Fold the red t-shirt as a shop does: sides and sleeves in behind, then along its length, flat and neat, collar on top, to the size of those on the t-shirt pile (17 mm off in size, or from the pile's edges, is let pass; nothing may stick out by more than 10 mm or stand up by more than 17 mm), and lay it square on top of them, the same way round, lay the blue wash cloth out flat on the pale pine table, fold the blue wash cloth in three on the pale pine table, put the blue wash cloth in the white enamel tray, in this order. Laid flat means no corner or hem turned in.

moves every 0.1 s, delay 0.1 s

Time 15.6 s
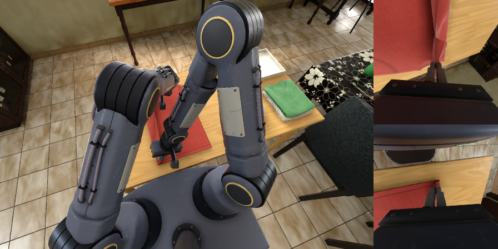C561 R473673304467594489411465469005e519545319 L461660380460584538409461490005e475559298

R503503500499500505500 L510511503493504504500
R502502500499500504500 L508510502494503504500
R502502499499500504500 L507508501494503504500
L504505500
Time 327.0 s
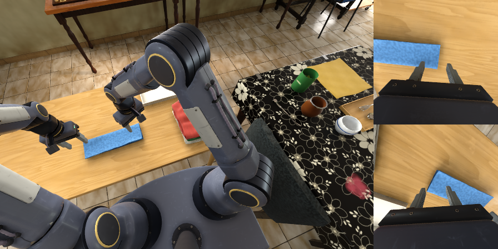C561 R444663338495600497438495422052e497551312 L388663316505600502407506463056e406544269

R501506501498518502500 L502506500501500497500
R500507500498518502500 L501506500502500497500
R500507500498519503500 L502507500502500497500
R500507500498519503500 L502508500501500498500
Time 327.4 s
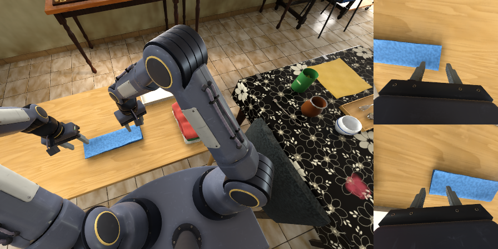C561 R443666338492600495420491441052e496552312 L388666316509600504408510463053e403546270

R501508500498516502500 L502508500501500498500
R501508500498512501500 L502508500
R501509499499507501500 L501508499
R501510500 L501509499
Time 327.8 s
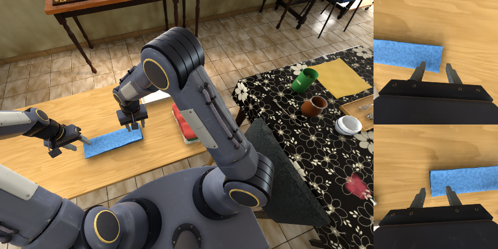C561 R443670339488599495409487461052e495553313 L388670316512599505408513463053e401548271

R501510500 L501510500500500500500
R500510500 L501510500
R500510499 L501510500
R501510499 L501510499
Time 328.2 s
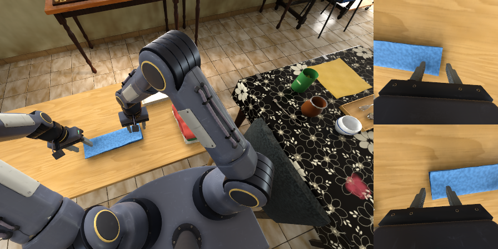C561 R443674339487599495408486463052e493556314 L389674316512599505408513463053e399550274

R502510499 L501510499
R501509499 L501509499
R501508499 L501507500
R501506500 L501506500
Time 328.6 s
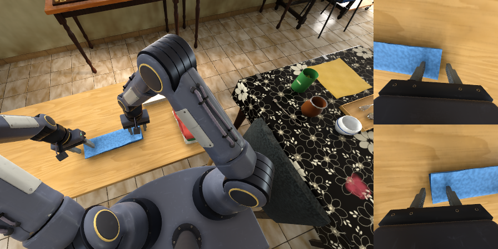C561 R443679338487599495408486463052e491558315 L388678316512599505408513463053e397553276

R501504500
L501501499
hold
hold
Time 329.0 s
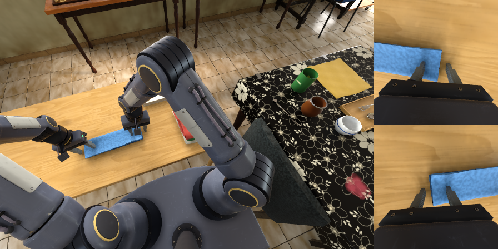C561 R443680339487599495408486463052e490560316 L388680317512599505408513463053e397554277

R500500499500500500496 L502500500500500499495
R500500499500500501492 L503500500500500499491
R499500499 L504500500500500499500
R499500498500500501488 L504500500501500499487
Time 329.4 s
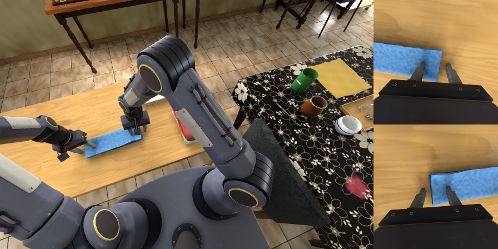C561 R442680339486599495408485463049e491560316 L389680317514599505408515463052e396554277

R499501498499500501500 L503500500501500499500
R499501498499500502495 L502500500501500499494
R499501498499500502500 L502500500500500498500
R500500499499500502496 L502500500500500498494
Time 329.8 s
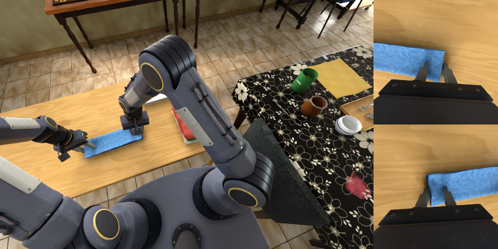C561 R441680338483598493409482463036e492560318 L390680317517598507409518463037e395555276

R499500499 L503500500501500498500
R500500499499500502495 L502500500501500498495
R499500498499500502500 L503500500501500498500
R500501499499500502496 L502500500501500498495
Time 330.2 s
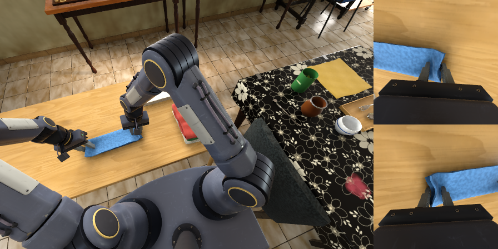C561 R440680338481598492409479464028e493560319 L391680318520598508409521463028e394556275

R499500498 L502499500
R500500498500500501495 L502499500500500500495
R499500498 L503499500
R500500499
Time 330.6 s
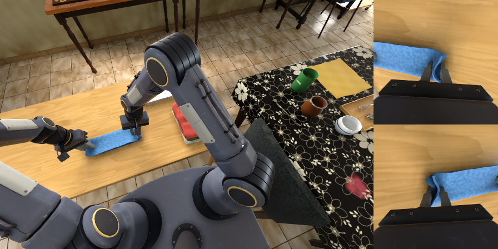C561 R439680337479597492410477464021e494560320 L392680318522597508410523464020e393556274

hold
hold
R500500498500500500495 L502500500500500501495
R499500498500500500490 L503500500500500501490
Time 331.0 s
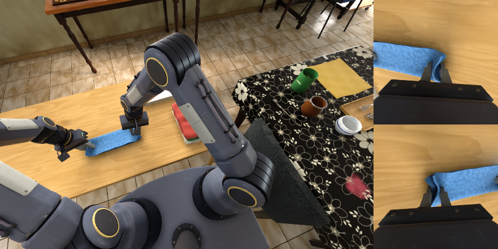C561 R439680337479597491410477464018e494560320 L392680318522597508410523464017e393556274

R499500498 L503499500
R500500499500500499494 L502499500500500500494
R500499499
hold
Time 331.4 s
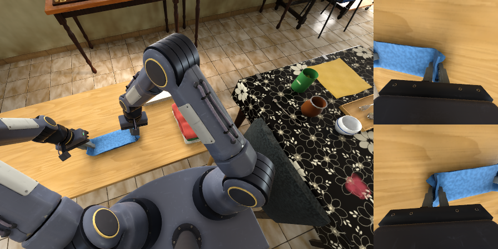C561 R438679337479597491410477464013e493560319 L393679318521597509410523464012e394555274

L501500499
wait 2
L500500499
R502500499
R502497500 L501496499
R502493500 L501493500
R502489500 L501489500
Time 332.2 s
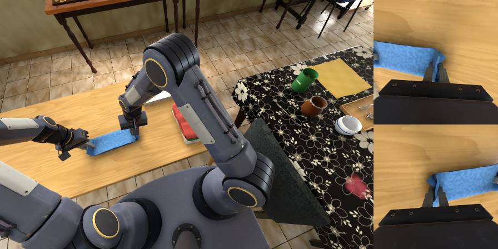C561 R438679337479597491410477464013e493560319 L393679318522597509410523464012e394555274

R503487501 L502487501
R503485501 L502485501500500501506
R503485502 L502484501
R502485502 L502484500
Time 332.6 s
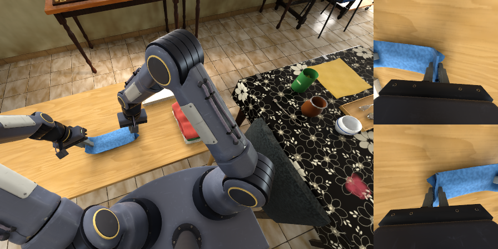C561 R439674337479597491410477464012e495557318 L394674319521597509410523464012e396552272

R503486501 L502486500
R503487501 L501488501
R502490501 L501490501
R502494501 L501494500
